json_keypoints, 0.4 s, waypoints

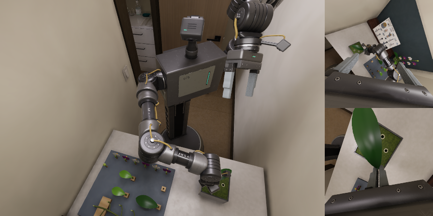R 590 -138 211, 1 16 -99, 100 5 1, 5. L 459 -57 734, 56 -31 -77, 8 -90 43, 110. Base. Camera 684 -368 1096, -58 16 -80, 35 94 -6
{"right": {"points": [588.9, -156.4, 329.8, 577.3, -138.3, 211.1, 602.1, -137.0, 211.4]}, "left": {"points": [392.5, -19.9, 826.5, 464.9, -116.0, 762.0, 453.9, 1.0, 706.4]}, "base": [0.0, 0.0, 0.000]}

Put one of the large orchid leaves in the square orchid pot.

{"right": {"points": [594.9, -108.4, 330.9, 594.8, -87.6, 212.2, 613.2, -95.4, 212.5]}, "left": {"points": [392.3, -20.0, 826.7, 464.7, -116.1, 762.3, 453.8, 0.9, 706.6]}}
